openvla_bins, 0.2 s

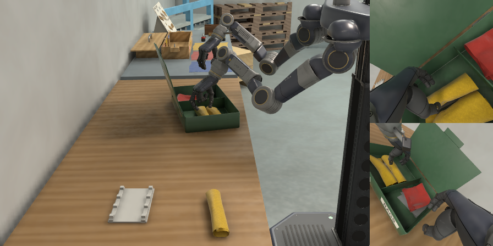R 115 -279 2071, -2 94 35, -82 18 -54, 39, tips 15 20 124, 23 74 125, 6 74 125, -10 40 66, -21 39 59. L 79 -73 1832, 9 95 31, 97 -15 19, 44, tips 15 -17 124, 24 -76 125, 7 -76 125, -10 -40 66, -21 -39 60. Base. Camera 1542, -4 -92 -38

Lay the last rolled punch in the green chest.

128 128 128 128 128 128 105 128 128 128 128 128 128 128 128 128 128 128 128 128 128 128 130 108 120 131 128 130 116 128 128 128 128 128 128 128 128 128 128 128 128 128 128 128 128 128 128
